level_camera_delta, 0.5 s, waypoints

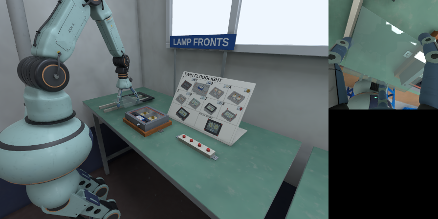R -256 365 953, -1 100 1, 68 1 -74, 139, tips 0 -70 149, 71 38 147, -73 39 146. Base. Camera 450, 0 41 91, 100 1 0

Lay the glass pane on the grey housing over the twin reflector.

R600490430500501499485t500505501i482496505m517496505 B500500500
